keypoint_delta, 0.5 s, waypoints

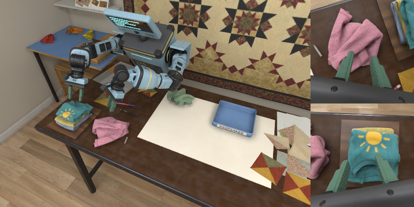R -458 742 862, -20 90 -40, -97 -12 21, 50. L -251 751 791, -37 90 -22, -53 -2 85, 33. Base. Camera 900, -1 68 74, 100 1 0

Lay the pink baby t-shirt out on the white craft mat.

R507491501503504509502502503 L500501500 B500500500
